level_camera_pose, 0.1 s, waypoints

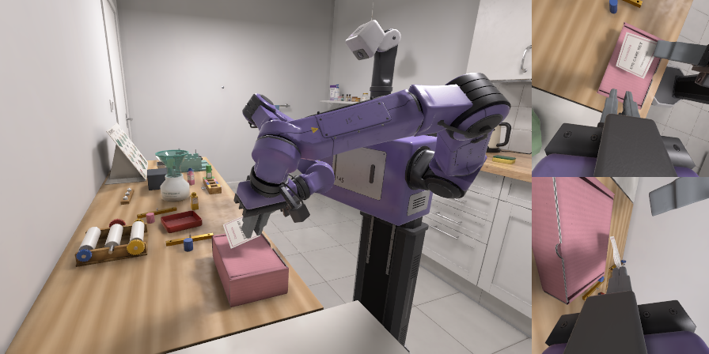R -28 298 677, -85 38 -37, -20 -87 -45, 0. L -26 275 552, -23 90 37, 85 0 53, 14. Base. Camera 447, 0 28 96, 100 -1 0
R493575419415538463480413455000 L494569388477590537585500553014 B500500500

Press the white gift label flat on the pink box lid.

R494575415415538463480413455000 L493569388 B499500500
